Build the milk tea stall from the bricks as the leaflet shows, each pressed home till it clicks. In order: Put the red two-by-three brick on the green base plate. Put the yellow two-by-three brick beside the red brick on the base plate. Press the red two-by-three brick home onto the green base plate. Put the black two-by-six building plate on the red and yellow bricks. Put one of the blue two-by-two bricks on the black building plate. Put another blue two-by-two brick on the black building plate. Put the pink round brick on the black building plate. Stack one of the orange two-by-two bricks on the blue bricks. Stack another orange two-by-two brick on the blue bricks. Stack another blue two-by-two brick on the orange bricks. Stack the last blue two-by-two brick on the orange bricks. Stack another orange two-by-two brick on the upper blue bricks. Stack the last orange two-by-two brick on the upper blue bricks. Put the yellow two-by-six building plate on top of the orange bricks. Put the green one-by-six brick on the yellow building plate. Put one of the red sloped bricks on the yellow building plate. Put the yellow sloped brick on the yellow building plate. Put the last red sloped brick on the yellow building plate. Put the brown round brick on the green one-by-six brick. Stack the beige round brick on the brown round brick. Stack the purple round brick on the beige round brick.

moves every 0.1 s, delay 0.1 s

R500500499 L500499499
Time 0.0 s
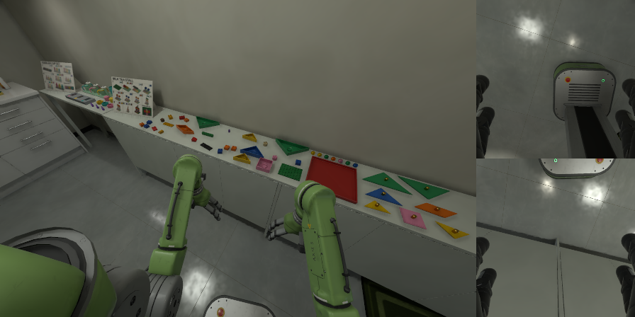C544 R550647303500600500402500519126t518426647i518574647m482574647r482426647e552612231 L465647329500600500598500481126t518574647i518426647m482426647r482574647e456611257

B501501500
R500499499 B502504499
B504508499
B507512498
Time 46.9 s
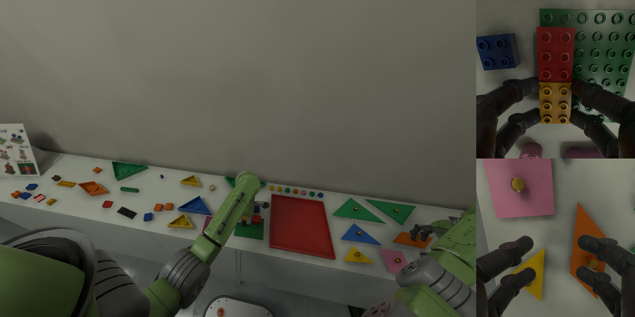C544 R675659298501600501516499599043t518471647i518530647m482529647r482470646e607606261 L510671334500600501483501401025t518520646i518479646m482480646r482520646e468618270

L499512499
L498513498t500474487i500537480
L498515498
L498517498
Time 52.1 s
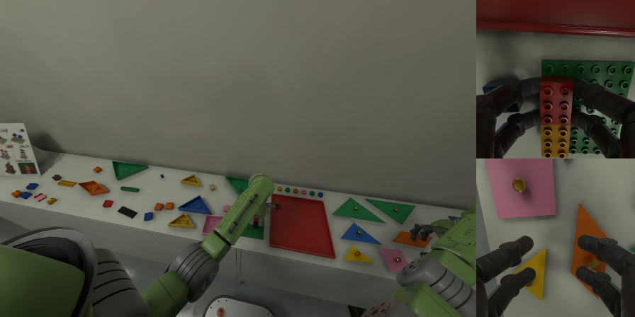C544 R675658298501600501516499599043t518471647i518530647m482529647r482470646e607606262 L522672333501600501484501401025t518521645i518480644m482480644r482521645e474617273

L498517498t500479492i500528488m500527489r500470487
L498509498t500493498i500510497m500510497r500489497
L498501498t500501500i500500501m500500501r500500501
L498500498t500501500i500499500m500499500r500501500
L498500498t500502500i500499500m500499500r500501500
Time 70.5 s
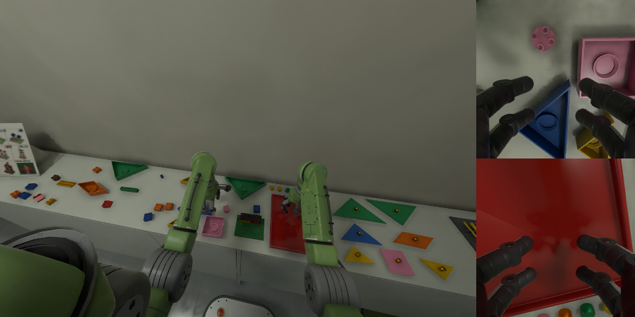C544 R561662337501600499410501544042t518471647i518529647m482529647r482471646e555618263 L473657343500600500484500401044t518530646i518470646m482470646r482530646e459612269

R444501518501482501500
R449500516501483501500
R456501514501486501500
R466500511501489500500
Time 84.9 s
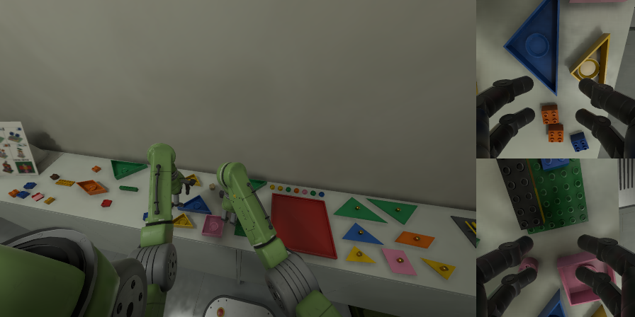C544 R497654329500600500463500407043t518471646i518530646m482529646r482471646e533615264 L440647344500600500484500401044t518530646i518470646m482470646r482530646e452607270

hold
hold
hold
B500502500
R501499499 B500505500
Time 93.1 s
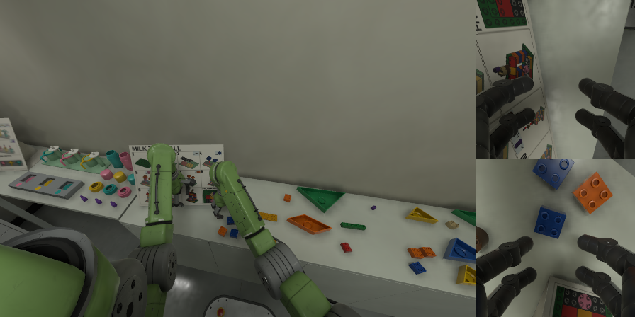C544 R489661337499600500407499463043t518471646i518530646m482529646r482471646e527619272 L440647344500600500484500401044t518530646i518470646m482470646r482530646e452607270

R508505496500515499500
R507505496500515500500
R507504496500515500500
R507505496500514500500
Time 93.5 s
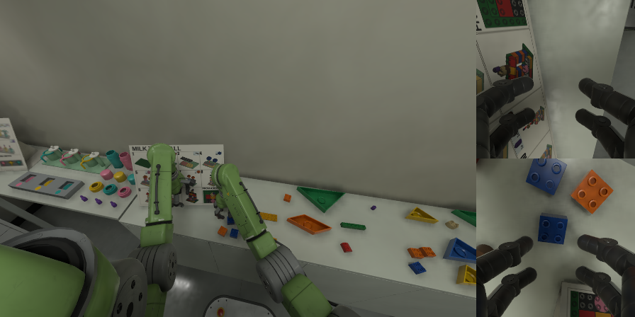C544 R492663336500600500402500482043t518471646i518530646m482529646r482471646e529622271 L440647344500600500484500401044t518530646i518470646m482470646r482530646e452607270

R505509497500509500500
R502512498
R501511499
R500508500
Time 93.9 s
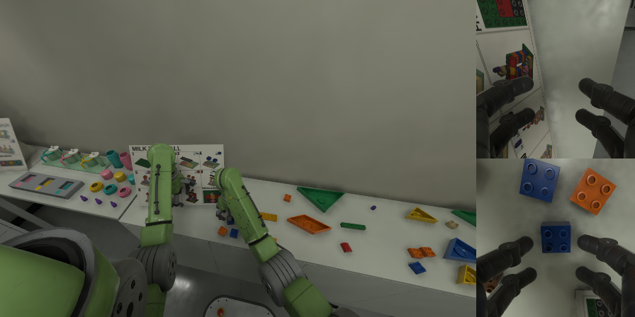C544 R494667335500600500400500496043t518471646i518530646m482529646r482471646e530624269 L440647344500600500484500401044t518530646i518470646m482470646r482530646e452607270

R501506499
R501504498
hold
hold
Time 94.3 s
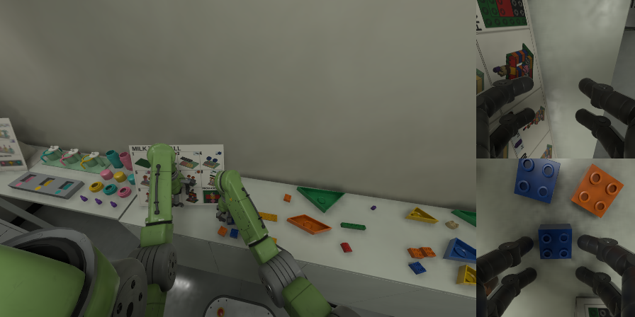C544 R494670335500600500400500495043t518471646i518530646m482529646r482471646e530626269 L440647344500600500484500401044t518530646i518470646m482470646r482530646e452607270

hold
Rt500505500i500495500m500495500r500505500
Rt500510500i500489500m500489500r500510500
Rt500511500i500489500m500489500r500511500
Rt500510500i500489500m500490500r500510500
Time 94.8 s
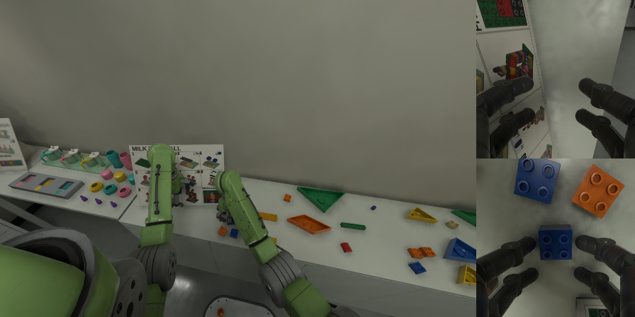C544 R494671335500600500400500495035t518475646i518526646m482525646r482475646e530626269 L440647344500600500484500401044t518530646i518470646m482470646r482530646e452607270

Rt500506498i500490497m500491497r500509497
Rt500516493i500475489m500479490r500521490
Rt500525487i500462479m500469482r500531482
Rt500526487m500475485r500525485
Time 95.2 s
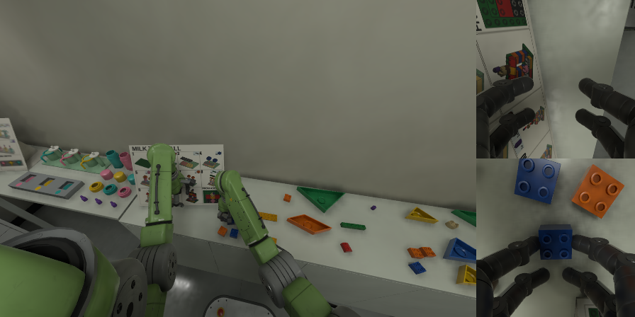C544 R494670335500600500400500495027t518479647i518521647m482511643r482489643e530626269 L440647344500600500484500401044t518530646i518470646m482470646r482530646e452607270

Rt500530486i500461479m500478487r500522488
Rt500529486i500460479m500478487r500522488
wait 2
R501498499
R500496499
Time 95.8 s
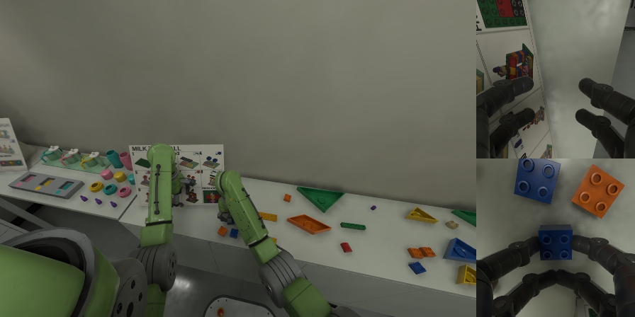C544 R494670335500600500400500495025t518480646i518521646m482505641r482495641e530626269 L440647344500600500484500401044t518530646i518470646m482470646r482530646e452607270

R500491499
R501485499
R501481499t500528487i500461479m500478487r500521487
R501477499
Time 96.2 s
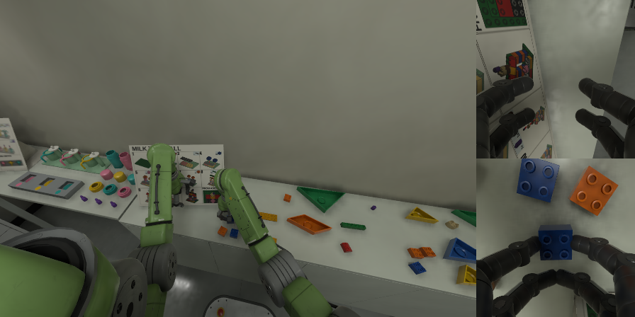C544 R494667335500600500400500495025t518480646i518521646m482505641r482495641e530624269 L440647344500600500484500401044t518530646i518470646m482470646r482530646e452607270

R501478499
R501482499
R501489499
R500495499
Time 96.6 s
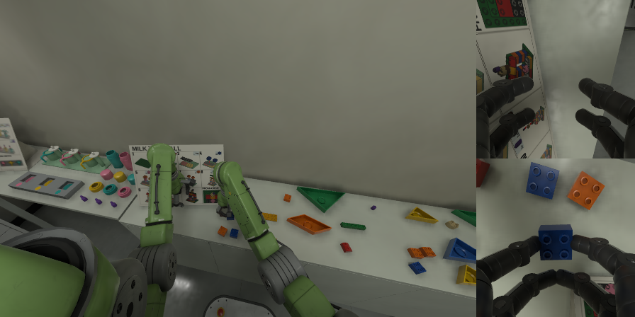C544 R494659335500600500400500495025t518480646i518521646m482505641r482495641e529620271 L440647344500600500484500401044t518530646i518470646m482470646r482530646e452607270

Rt500527487i500462480m500479488r500520488
hold
hold
B500499500
B500496500
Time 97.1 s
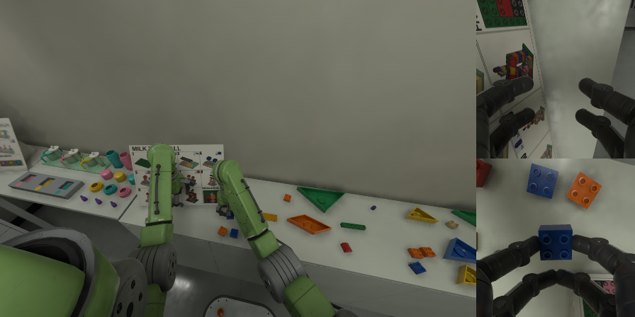C544 R493657335500600500400500495025t518480646i518521646m482505641r482495641e529619271 L440647344500600500484500401044t518530646i518470646m482470646r482530646e452607270

B500491500
B500485500
B500480500
B500475499
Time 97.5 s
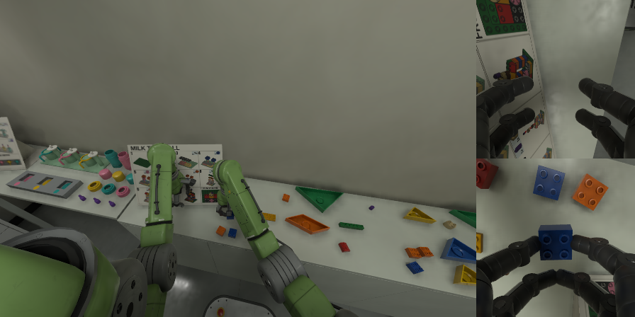C544 R494658335501600500400501495025t518480646i518521646m482505641r482495641e531619270 L441647344500600500484500401044t518530646i518470646m482470646r482530646e453606270

B500470499
B500465500
B500461500
B500457499
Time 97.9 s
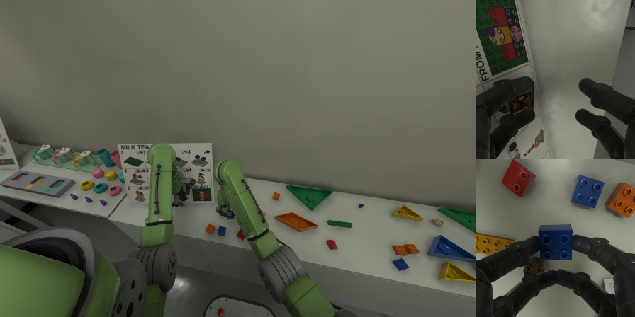C544 R494658335500600500400500495025t518480646i518521646m482505641r482495641e530619271 L441647344500600500484500401044t518530646i518470646m482470646r482530646e452607270

B500453499
B500448500
B500444500
B500441499
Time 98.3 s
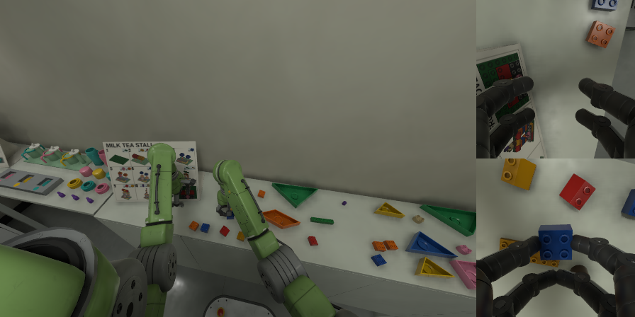C544 R494658335500600500400500495025t518480646i518521646m482505641r482495641e530619271 L441647344500600500484500401044t518530646i518470646m482470646r482530646e453607270

B500438499
B500435499
B500433499
B500431499
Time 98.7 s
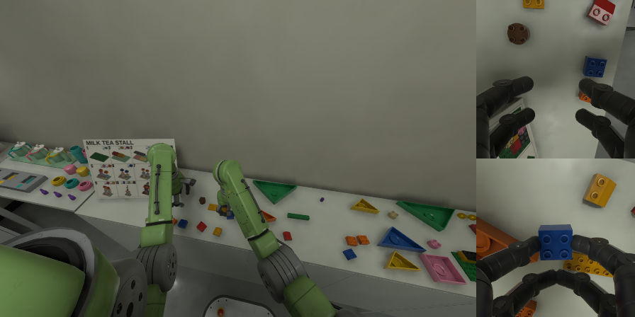C544 R494657335500600500400500495025t518480646i518521646m482505641r482495641e530619271 L440647344500600500484500401044t518530646i518470646m482470646r482530646e452607270

B500428499
B500427499
B499426499
B499425499
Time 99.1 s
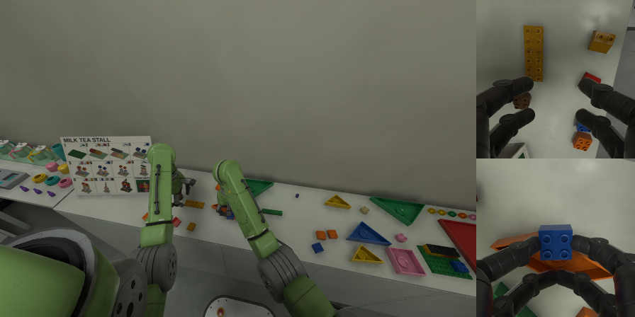C544 R494658335500600500400500495025t518480646i518521646m482505641r482495641e533619270 L440647344500600500484500401044t518530646i518470646m482470646r482530646e456607270

B500423499
B500423499
B500424499
B500425499
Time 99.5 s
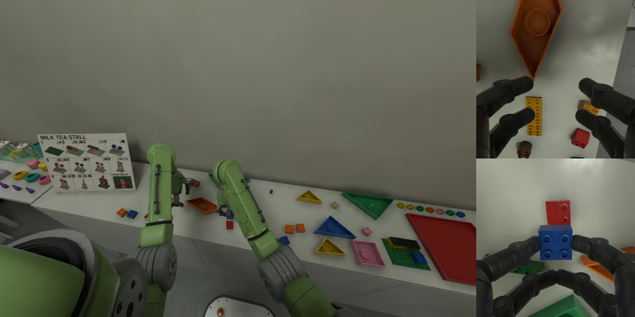C544 R494657335500600500400500495025t518480646i518521646m482505641r482495641e529619271 L440647344500600500484500401044t518530646i518470646m482470646r482530646e452607271

B500425499
B500426499
B500427499
B500429499
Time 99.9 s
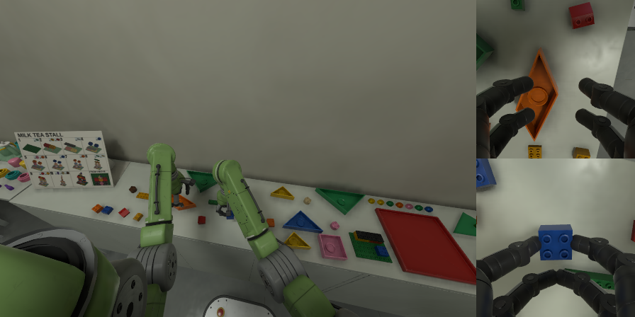C544 R493657335500600500400500495025t518480646i518521646m482505641r482495641e529619271 L440647344500600500484500401044t518530646i518470646m482470646r482530646e452607270

B500432499
B500434499
B500437499
B500440499
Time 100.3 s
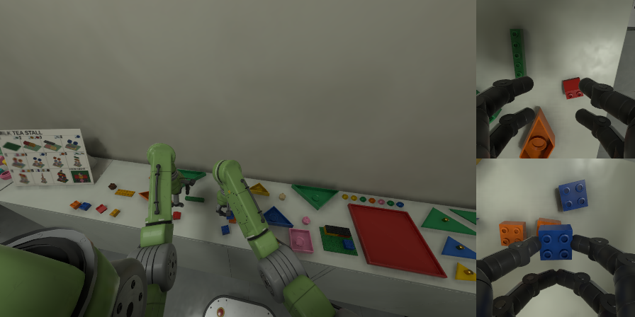C544 R493657335500600500400500495025t518480646i518521646m482505641r482495641e529619271 L440647344500600500484500401044t518530646i518470646m482470646r482530646e451607271

B500443499
B500447499
B500450500
B500455500
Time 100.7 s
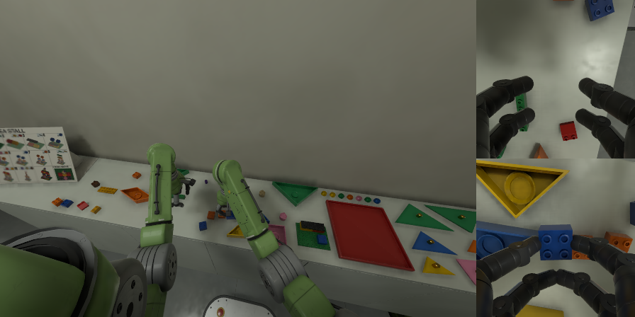C544 R493657335500600500400500495025t518480646i518521646m482505641r482495641e529619271 L440647344500600500484500401044t518530646i518470646m482470646r482530646e451607270

B500459500
B500464499
B500468499
B500473499
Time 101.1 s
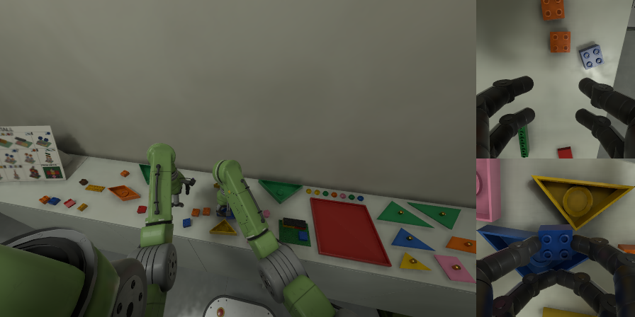C544 R493657335500600500400500495025t518480646i518521646m482505641r482495641e528619271 L440647344500600500484500401044t518530646i518470646m482470646r482530646e451607271

B500477500
B500483500
B500488500
B500493500
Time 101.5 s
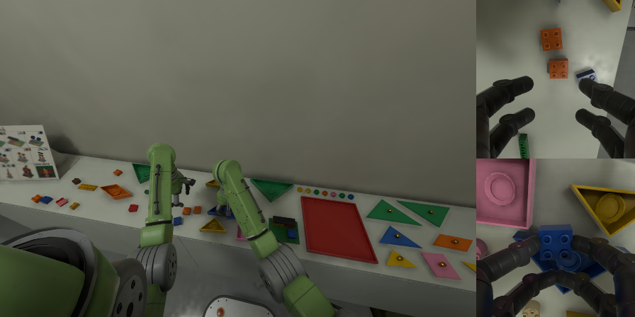C544 R493657335500600500400500495025t518480646i518521646m482505641r482495641e528619271 L440647344500600500484500401044t518530646i518470646m482470646r482530646e451607271

hold
hold
hold
hold
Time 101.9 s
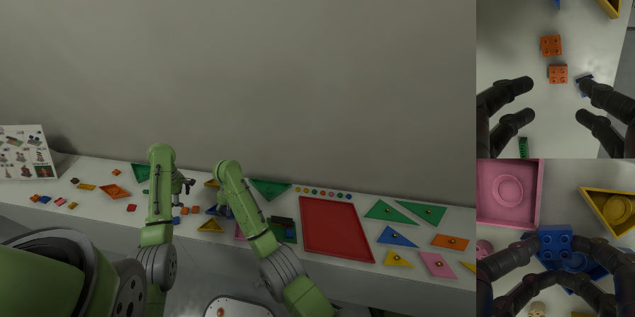C544 R493657335500600500400500495025t518480646i518521646m482505641r482495641e529619271 L440647344500600500484500401044t518530646i518470646m482470646r482530646e452607270

hold
hold
R505494497500493500500t500528487i500461479m500478487r500521487
R508489496500485500500i500460478m500477486
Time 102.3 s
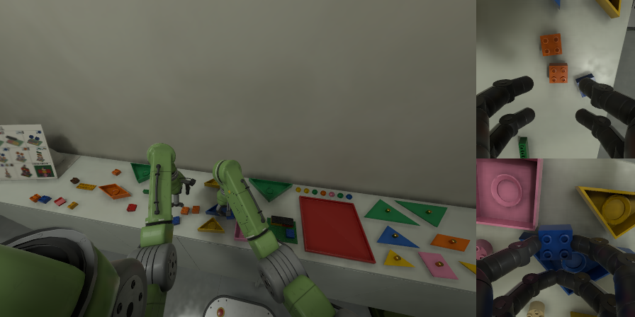C544 R493658335500600500400500495025t518480646i518521646m482505641r482495641e529619271 L440647344500600500484500401044t518530646i518470646m482470646r482530646e452607270

R513488493500477500500
R518491490500470500500
R522494489500464500500
R525496488500460500500
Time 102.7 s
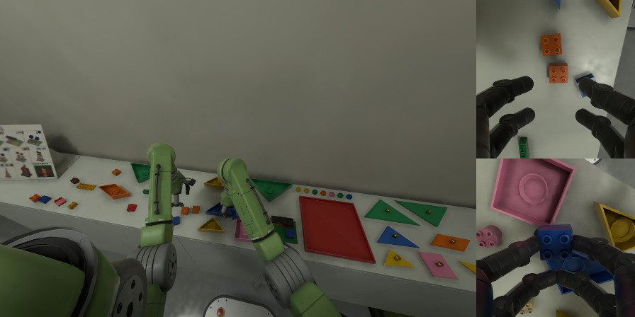C544 R498653332500600500407500464025t518480646i518521646m482505641r482495641e532616267 L440647344500600500484500401044t518530646i518470646m482470646r482530646e452607270

R527498487500458500500
R527499487500458499500
R526499488500458499500
R526500488500458499500
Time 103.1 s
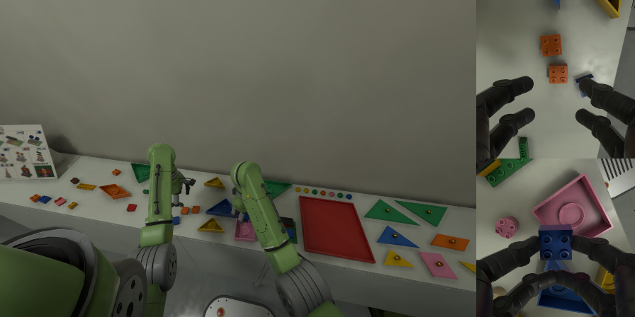C544 R509652328500600501443501418025t518480646i518521646m482505641r482495641e539614260 L440647344500600500484500401044t518530646i518470646m482470646r482530646e452607271

R526500487500459499500
R526500487499459500500
R526500487499458500500e511497485
R527500487500458499500e510502485
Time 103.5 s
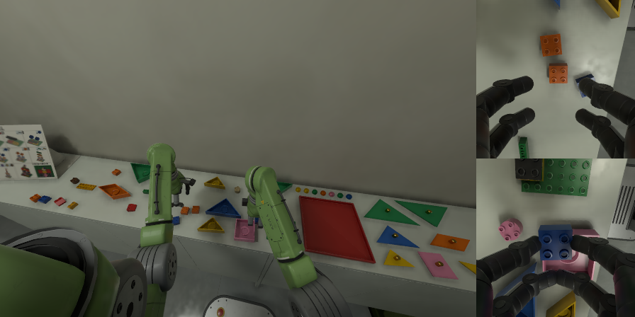C544 R520652323499600501501501400025t518480646i518521646m482505641r482495641e544612252 L440647344500600500484500401044t518530646i518470646m482470646r482530646e452607271

R527501488500458499500e509505486
R526502488500458499500e508505487
R525506488500458500500e507506486 Le500500501
R523510488500459500500e506507486 Le500499500
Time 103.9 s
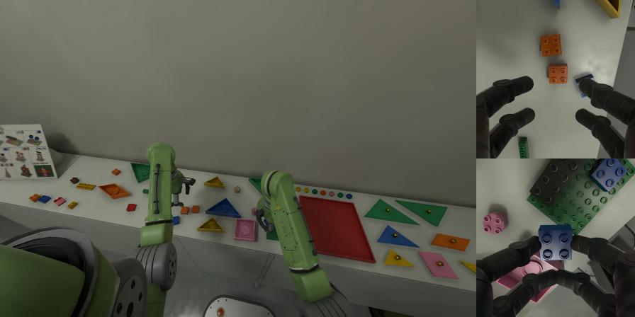C544 R531652318499600501559501419025t518480646i518521646m482505641r482495641e548613246 L440646344500600500484500401044t518530646i518470646m482470646r482530646e452606271

R519514490500463499500e505505488
R514515493500467499500e503504491
R508514496500474499500
R504513497500480499500
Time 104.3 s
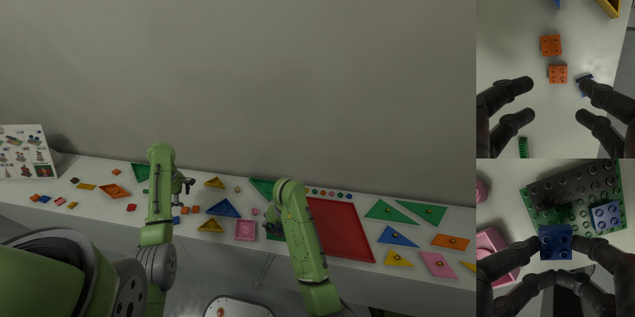C544 R539658314499600500592501462025t518480646i518521646m482505641r482495641e550615240 L440646344500600500484500401044t518530646i518470646m482470646r482530646e452606271

R502511498500487500500
R501508499500492500500
R501503499501496500500
hold
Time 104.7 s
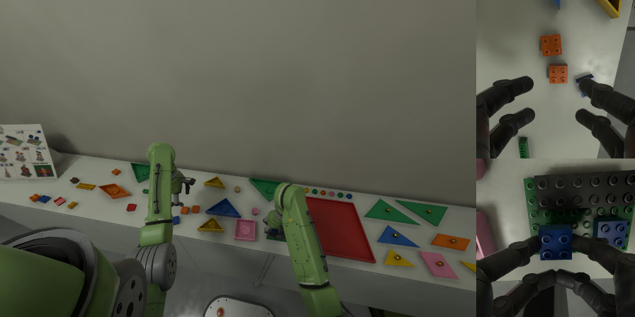C544 R540663313500600500598500483025t518480646i518521646m482505641r482495641e551616239 L440646344500600500484500401044t518530646i518470646m482470646r482530646e452606271

hold
R500500499
hold
R500500499
R500502499
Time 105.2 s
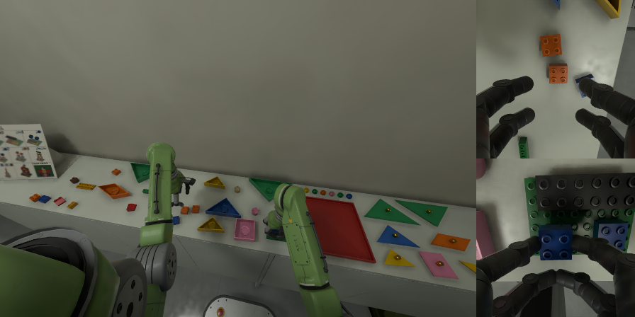C544 R540663313500600500599500484025t518480646i518521646m482505641r482495641e551617238 L440646344500600500484500401044t518530646i518470646m482470646r482530646e452606271

R499506498499499500500
R499509498
R500509499
R500507499
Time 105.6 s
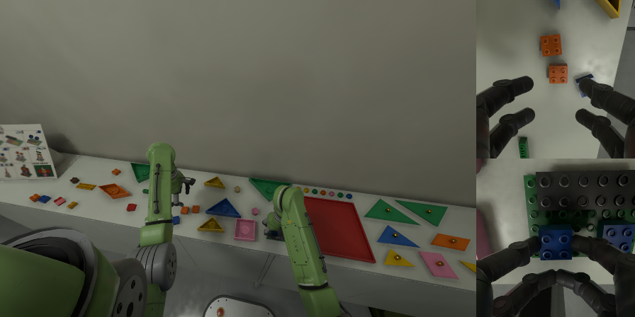C544 R540666313500600499599500485025t518480646i518521646m482505641r482495641e551617239 L440646344500600500484500401044t518530646i518470646m482470646r482530646e452606271

R500504499
R500502499
R499501499
hold
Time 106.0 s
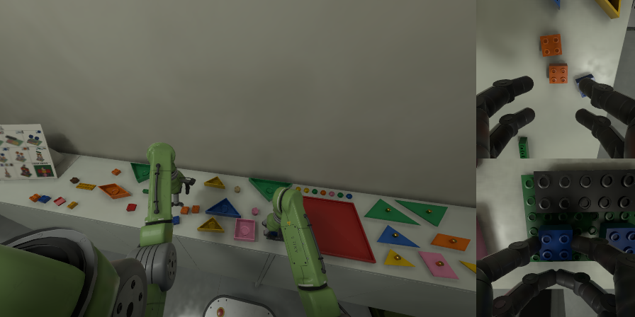C544 R540667313500600500599500485025t518480646i518521646m482505641r482495641e551619238 L440646344500600500484500401044t518530646i518470646m482470646r482530646e452606271

R500500497
R502500497
R503501499
R502501501
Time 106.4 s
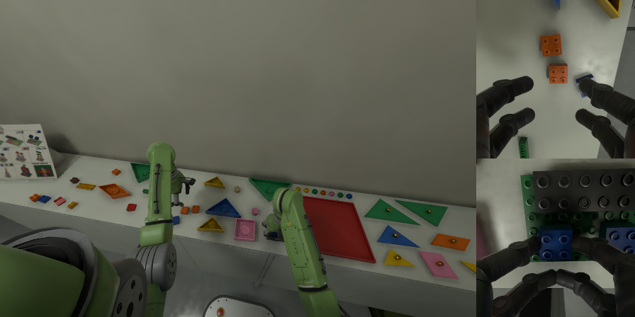C544 R540668313500600500599500485025t518480646i518521646m482505641r482495641e551619238 L440646344500600500484500401044t518530646i518470646m482470646r482530646e452606271

R500501501
hold
hold
R500503499
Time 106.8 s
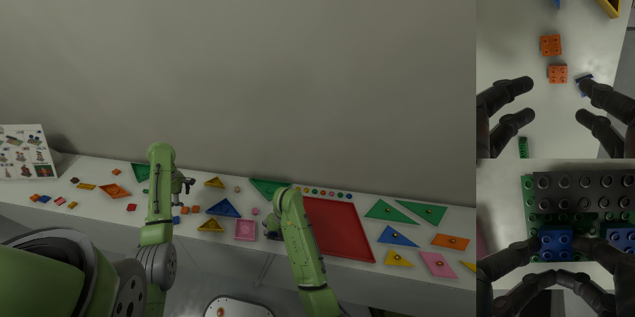C544 R540668313500600500599500485025t518480646i518521646m482505641r482495641e551619239 L440646344500600500484500401044t518530646i518470646m482470646r482530646e452606271

R500505499
R500506498
R500507498
R500508499
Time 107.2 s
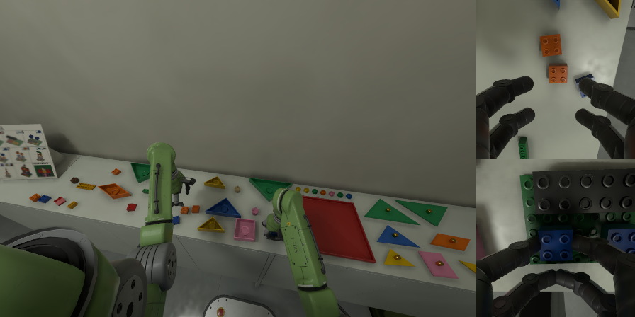C544 R540669313500600500599500485025t518480646i518521646m482505641r482495641e551619239 L440646344500600500484500401044t518530646i518470646m482470646r482530646e452606271

R500510499
R500510499
hold
hold
